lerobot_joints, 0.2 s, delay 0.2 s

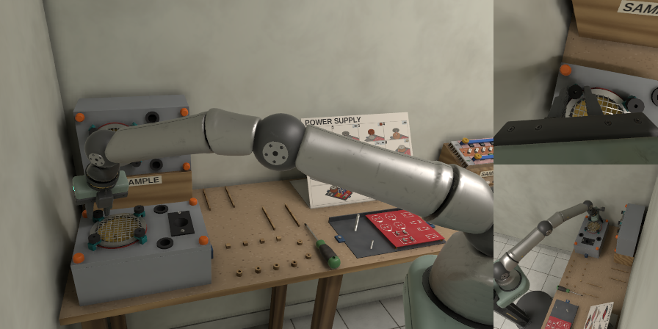R joints -3 71 -1 35 -14 52 51, 852 -5 154, 38 -19 -90, -63 -77 -10, 28. Torso joints 566. Base. Camera 295 597 670, 26 -85 -45, -95 -31 4
{"j1.pos": -3.3, "j2.pos": 71.3, "j3.pos": -1.2, "j4.pos": 35.3, "j5.pos": -14.4, "j6.pos": 52.1, "j7.pos": 50.7, "grip.pos": 26, "t1.pos": 565.7, "forward.pos": 0.0, "left.pos": 0.0, "turn_left.pos": 0.0}

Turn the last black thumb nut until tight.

{"j1.pos": -0.4, "j2.pos": 71.2, "j3.pos": 8.4, "j4.pos": 35.6, "j5.pos": -24.5, "j6.pos": 52.8, "j7.pos": 5.0, "grip.pos": 26, "t1.pos": 565.8, "forward.pos": -0.1, "left.pos": 0.0, "turn_left.pos": 0.0}
